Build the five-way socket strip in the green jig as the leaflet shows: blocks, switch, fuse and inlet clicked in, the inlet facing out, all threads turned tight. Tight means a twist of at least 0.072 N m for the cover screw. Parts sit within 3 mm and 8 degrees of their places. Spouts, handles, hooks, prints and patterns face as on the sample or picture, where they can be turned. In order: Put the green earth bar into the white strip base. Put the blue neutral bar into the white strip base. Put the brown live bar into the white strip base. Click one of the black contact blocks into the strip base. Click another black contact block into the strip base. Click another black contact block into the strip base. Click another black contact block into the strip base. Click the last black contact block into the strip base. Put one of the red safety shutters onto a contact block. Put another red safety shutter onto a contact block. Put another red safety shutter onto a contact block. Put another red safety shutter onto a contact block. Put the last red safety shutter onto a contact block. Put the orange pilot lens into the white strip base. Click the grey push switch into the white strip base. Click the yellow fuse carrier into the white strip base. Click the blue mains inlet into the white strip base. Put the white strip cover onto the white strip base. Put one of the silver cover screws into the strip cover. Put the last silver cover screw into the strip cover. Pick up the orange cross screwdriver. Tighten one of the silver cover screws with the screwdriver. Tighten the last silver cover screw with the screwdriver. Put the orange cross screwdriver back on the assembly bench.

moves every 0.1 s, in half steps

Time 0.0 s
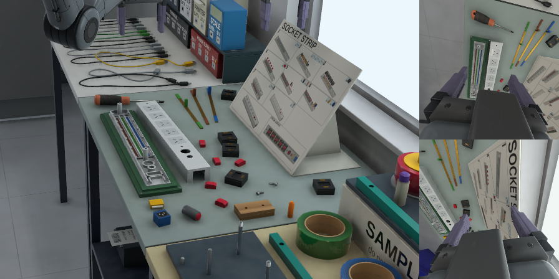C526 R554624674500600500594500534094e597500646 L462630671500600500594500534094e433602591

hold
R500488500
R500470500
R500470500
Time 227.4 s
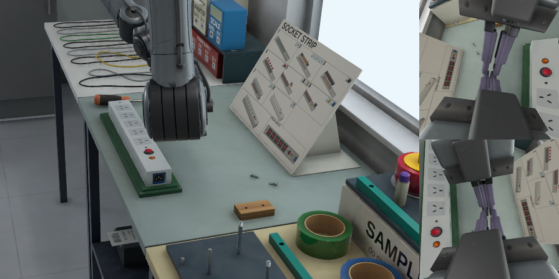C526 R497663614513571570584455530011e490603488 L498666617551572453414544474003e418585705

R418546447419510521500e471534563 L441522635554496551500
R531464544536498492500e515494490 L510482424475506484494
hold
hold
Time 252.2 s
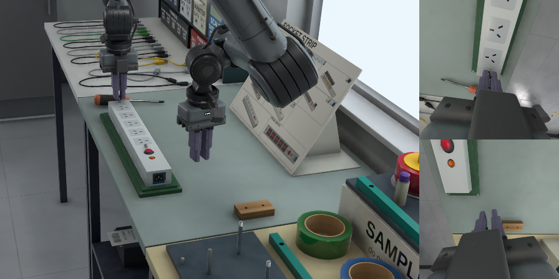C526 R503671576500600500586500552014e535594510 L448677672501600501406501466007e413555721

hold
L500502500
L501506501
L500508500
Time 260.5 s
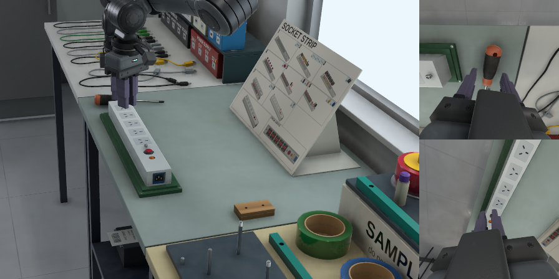C526 R459656610500600500563500577014e512579560 L442688698500600500483500599054e382575714

L501530501
L501520499
hold
L500502500
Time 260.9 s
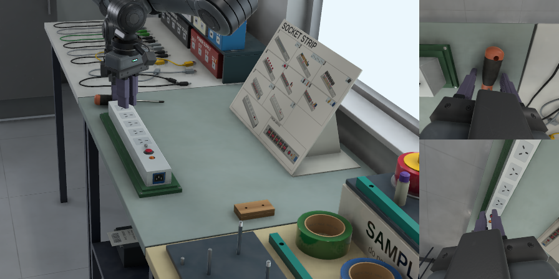C526 R459656610500600500563500577014e512579560 L443693698500600500483500599054e384577712

L500500503501500499460
L499500501501500499460
L499500499500500500460
hold
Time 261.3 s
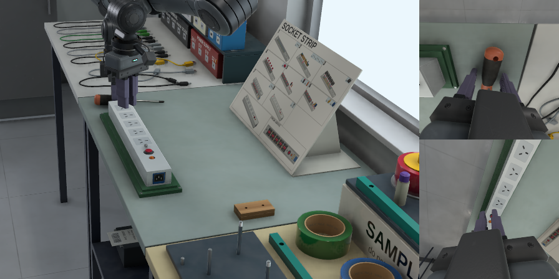C526 R459656610500600500563500577014e512579560 L442693698500600500483500599047e384577712

L501500501500500500460
L501500501500500500467
hold
hold
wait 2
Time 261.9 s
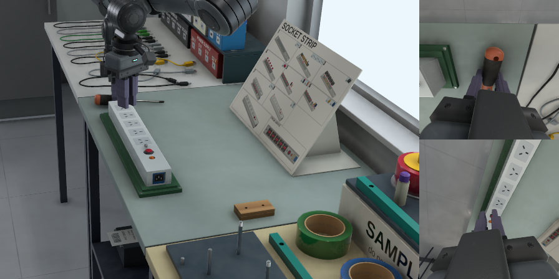C526 R459656610500600500563500577014e512579560 L442693698500600500483500599031e384577712

L503466489500494500500
L506436476500484500500
L508434461500460500500
L510448448500436500500
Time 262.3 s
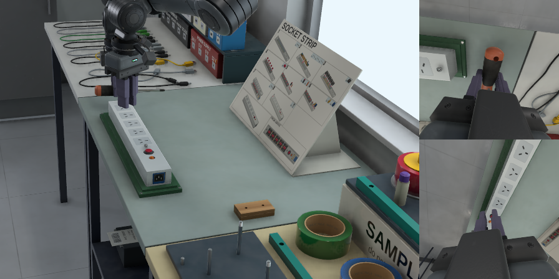C526 R459656611500600500563500577014e512579560 L444682694501600500467500595031e381575714

L513458443496428496500
L515464444491428490500
L516466449484432479500
L519468449479436470500
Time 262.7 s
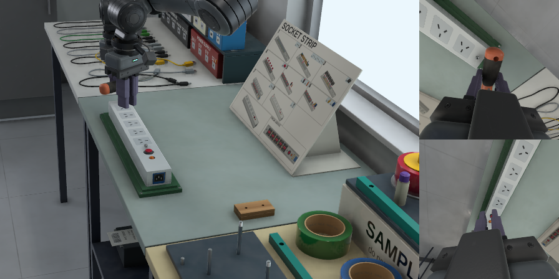C526 R459656610500600500563500577014e512579560 L447674681510599496424511564031e373579710

L519468449472438469500
R500498503503500500540 L520466450466440468500
R499488525520500504500e519482464 L521464452464442468500
R497478548538500509500e523470418 L520464453461444471500
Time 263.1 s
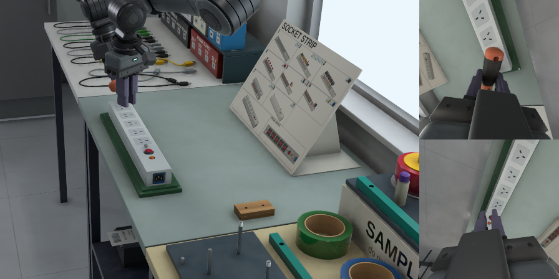C526 R459655613498600506563496577014e513577557 L451666671537591484410540518031e356578707

R503476548542498508500e511472392 L517470458464456478500
R502478541541498507500e498474392 L510478469473468484500
R501478540541500507500e492474403 L510482475475474487500
R503478540544500507500e480480414 L510480475474474486500
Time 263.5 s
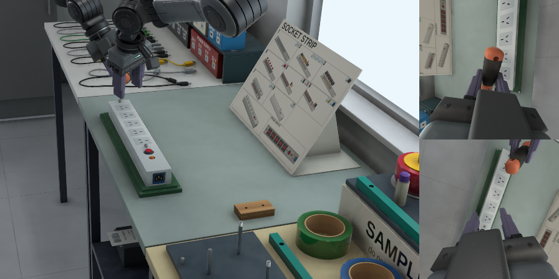C526 R459650622492593535564478574054e514572536 L454661663555580477417552482031e348578702

R504472550553500509500e473486422 L513474467465470485500
R502466562565500509500 L512470460458466483500
R504474577558500508500 L514468458465472485500
R500490591542500505500 L511470461476484492500
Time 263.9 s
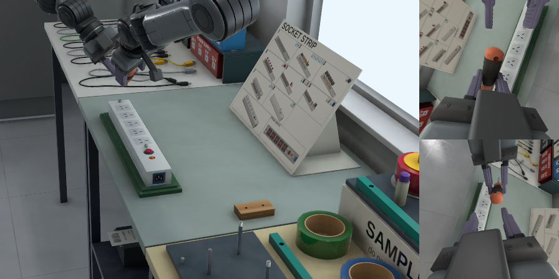C526 R459645635485571569566455560054e509572525 L457655655570566471431552450031e342579696

R495508582524500503500 L508478476489492497500
R493522555508500500460
R494520527501500499460
R498508510500500500460
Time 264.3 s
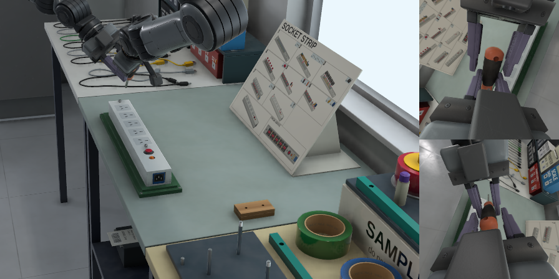C526 R458648649485563576566450555048e506578533 L458652652572563471433550445031e341580694

R500500500500500500460
R501500499500500500466
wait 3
L500500500500500500514
hold
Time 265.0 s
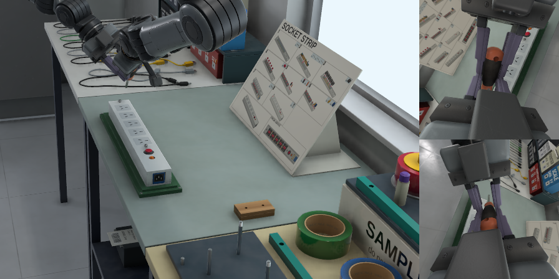C526 R457648649484563576566450556032e506579533 L459652652572563471433550445031e341580694

hold
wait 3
L500500500
hold
hold
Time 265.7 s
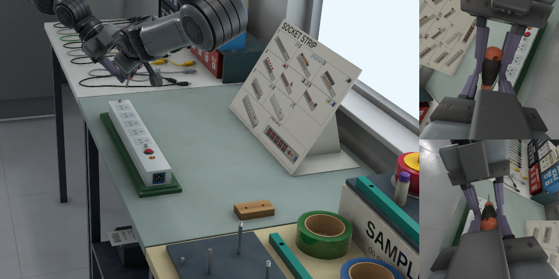C526 R458648649484563576566450555032e506579533 L459652652572563471433550445045e341580694

R517492493 L481496490499500501500
R532482482497498497500 L463496477496498504500
R533468468488486481500 L458518447479492519500
R535454464481474461500 L455544419461488535500
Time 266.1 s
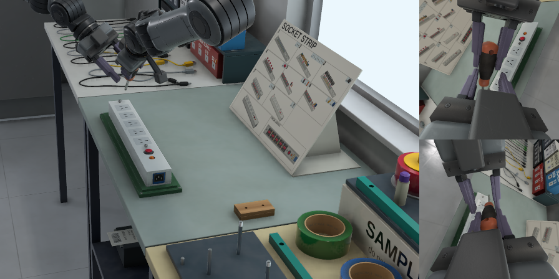C526 R459646643481569570559451564032e510574531 L456650646571563469434544439048e339580692

R534452475476460449500 L450564416458488546500
R532452493478448445500e552472558 L441582421463490552500
R527450506482444452500e560466594 L444576424473496545507
R503492468465438461500e561460638 L493528456485494519500
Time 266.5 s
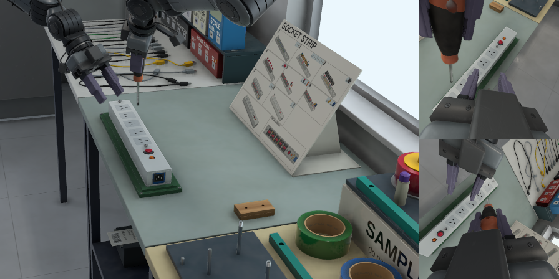C526 R463640637489588546511455589032e521567544 L448661630557570457434507425045e341585685

R509496474462436464500e553452667 L492516473491498511500
R513498472458430468500e525454673 L495508488
R512496468453424472500e511438675 L499502496500500503500
R510494467462416478500e509408658
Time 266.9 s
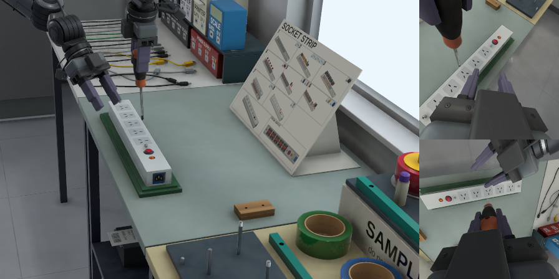C526 R465639630495599514454485588032e528556579 L447664626554571454435501424045e343586683

R513492470473406484500e507390628
R512492468486400491500e506414573
R509492471495398497500e507452523
R506492471499398499500e510480494
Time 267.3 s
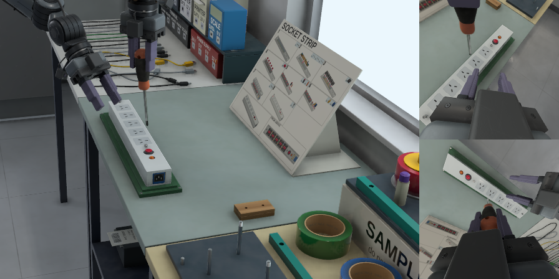C526 R467638625500600501410499543032e529539596 L447664627554571454435501424045e343586683

R506492473500398500500e509488486
R506494473500398500500e510480491
R507494475500396500500
R507494475500396500500
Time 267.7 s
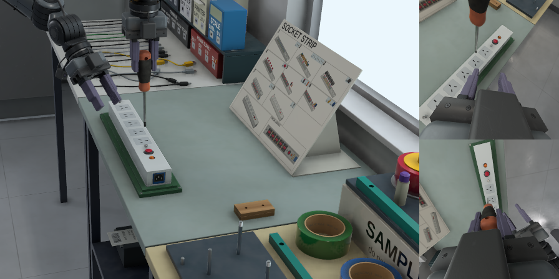C526 R469636618500600500410500457032e531535594 L447664627554571454435500424045e343586683

R506494473500398500500
R506494473500398500500
R504494472500398500500
R506494471500402500500e510498475
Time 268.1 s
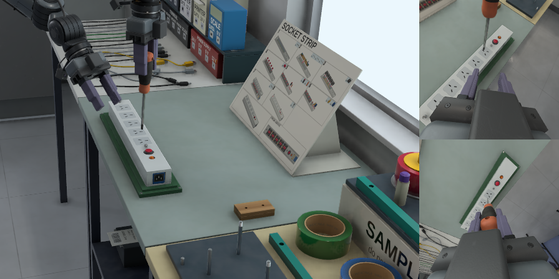C526 R470635612500600500466500406032e533530593 L447664627554571454435500424045e343586683

R507498469500412500500e512516457
R506512471500442500500e510528454
R503522479500474500500e503530465
R502516490500492500500
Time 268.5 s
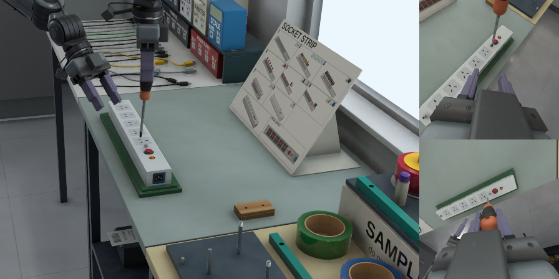C526 R471637606500600500511500401032e535535584 L447664627554571454435500424045e343586683

hold
hold
R500500500
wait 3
R500500500
hold
hold
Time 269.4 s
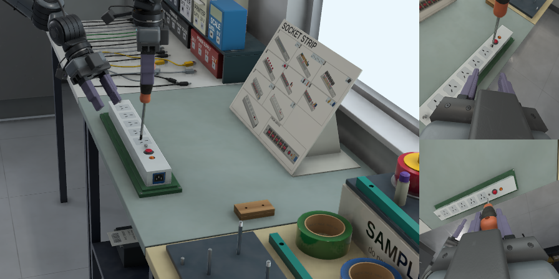C526 R471638606500600500512500401032e535536583 L447664627554571454435500424045e343586683

R500502497498500494500
R500504497495500488500
R497508500
R500510500
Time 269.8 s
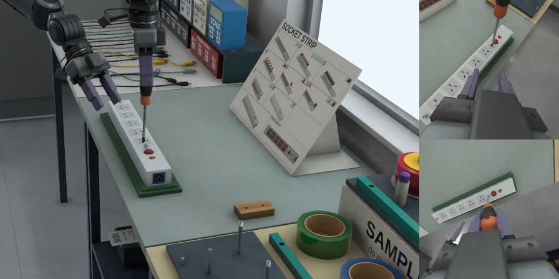C526 R471639606505600498512498401032e533537589 L447664627554571454435500424045e343586683

R501510499
R500508500
R501506499
R501502499499498499500
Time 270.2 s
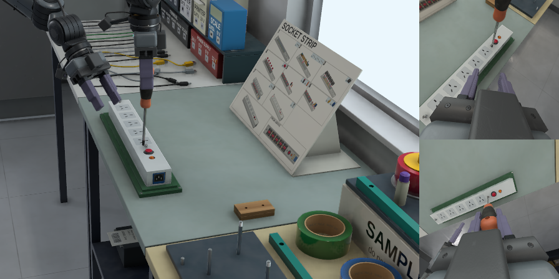C526 R471641605504600498512498401032e533539589 L447664627554571454435500424045e343586683

hold
hold
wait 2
R503500500
hold
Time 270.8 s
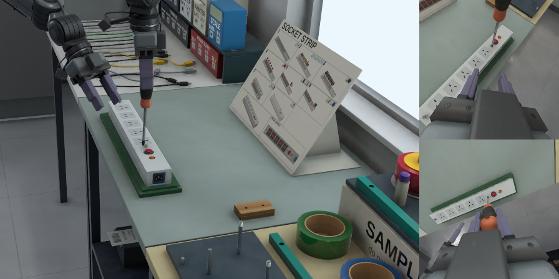C526 R471641606505600498512497401032e533539589 L447664627554571454435500424045e343586683

hold
hold
R501492499
R501486499
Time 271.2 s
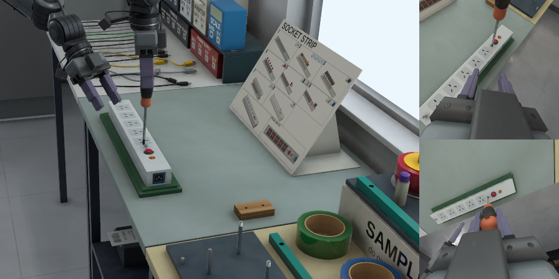C526 R472640605505600498512497401032e533538589 L447664627554571454435500424045e343586683

R501486499
R500488500
hold
hold
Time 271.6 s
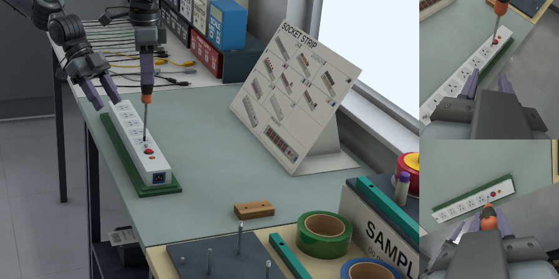C526 R472638605505600498512497401032e533537590 L447664627554571454435500424045e343586683

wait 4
R501502499
R501504499500500497500
R501506499
R501510501
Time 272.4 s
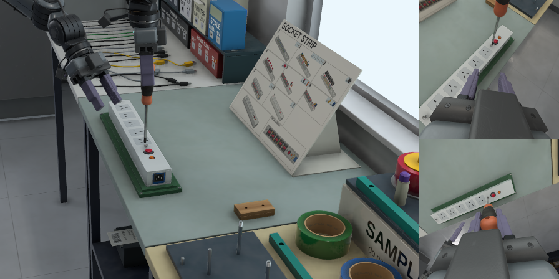C526 R472639605506600498512497401032e532537590 L447664627554571454435500424045e343586683

R503510500
R501508499
R499506499
hold
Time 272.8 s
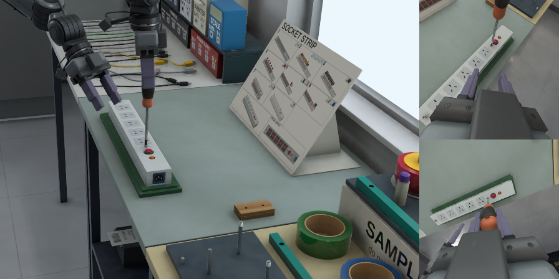C526 R472640605507600498512497401032e532538590 L447664627554571454435500424045e343586683

hold
R500504500500550500500
R500504497500600500500
R500504497499616499500
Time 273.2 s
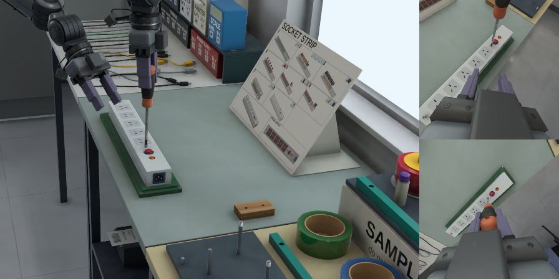C526 R472640605504600495465497406032e533540588 L447664627554571454435500424045e343586683

R500504500499616499500
R500504500500618497500e504516472
R501504499500618497500
R501502499500616497500
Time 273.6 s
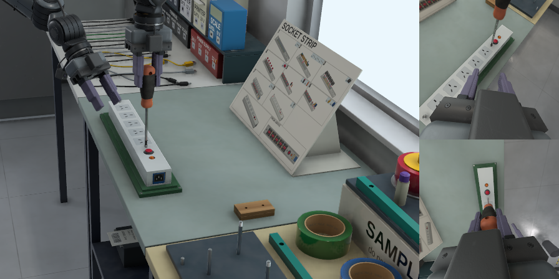C526 R471640605498600492406495468032e534543581 L447664627554571454435500424045e343586683

R503502500500618497500
R503502500500618497500e502512460
R503502500499616496500
R501502501499616496500
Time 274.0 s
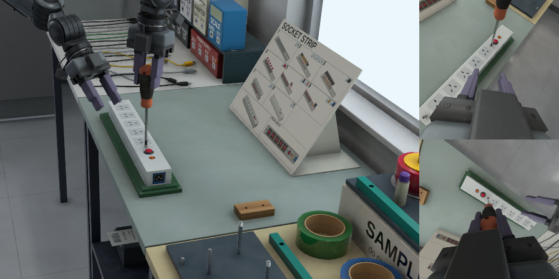C526 R471640605492600496415495553032e535546570 L447664627554571454435500424045e343587683

R503502500497618497500
R503502500499618499500
R503502500497616497500e496512474
R503502500497616497500
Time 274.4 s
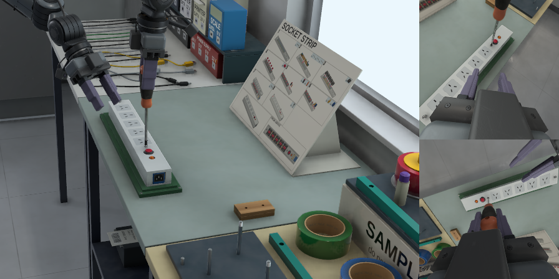C526 R471640605492600503488496599032e534549561 L447664627554571454435500424045e343586683

R503504500497616497500
R503504500499616499500
R506504500499616499500e492516494
R506504500499616499500
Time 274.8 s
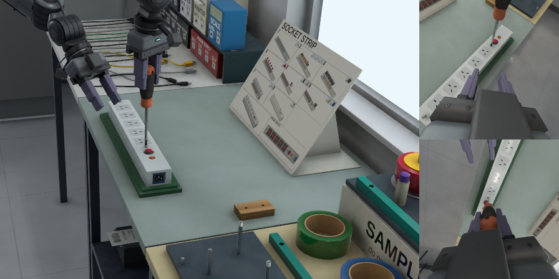C526 R471640606496600508570497572032e532553557 L447664627554571454435500424045e343586683

R506504500499616499500
R504504499497614497500
R504502499497606497500e489522526
R504496499499566499500
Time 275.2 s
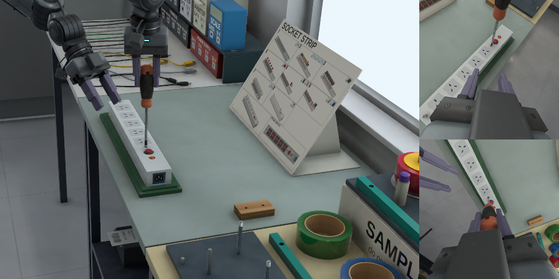C526 R471640606502600507600498499032e530558559 L447664627554571454435500424045e343586683

R504490499500518497500e507488526
R503492500500460497500e523456538
R499496501499410499500e528450523
R500498500500388500500
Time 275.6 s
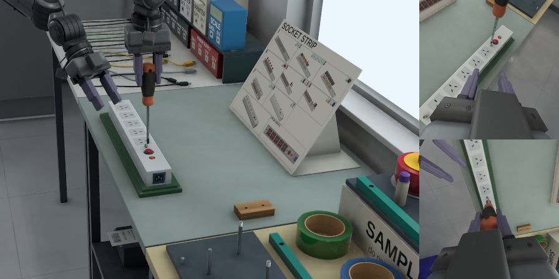C526 R472639606501600508592496540032e533551564 L447664627554571454435501424045e343586683

R497500497500384500500 L499500499
R497500500500384500500
R497498500500386500500
R500498500500386500500
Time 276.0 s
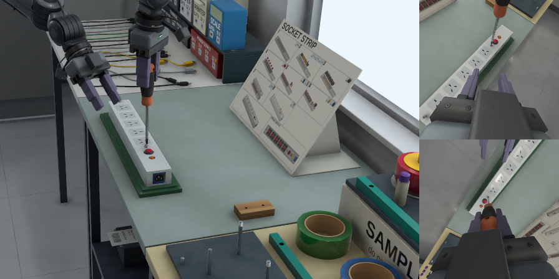C526 R471639605494600505528497596032e535547563 L447664627554571454435500424045e343586683

R500500497500384500500
R500500497500384500500
R499500499500384500500e505480539
R500500500500384500500
